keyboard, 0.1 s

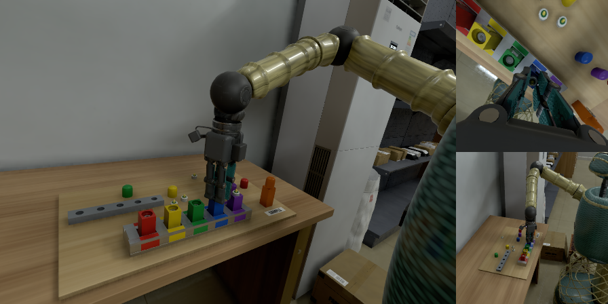R 10 259 494, 0 100 0, 51 0 86, 16. Camera 355, 4 30 95, 99 -13 0

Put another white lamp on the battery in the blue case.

> z14
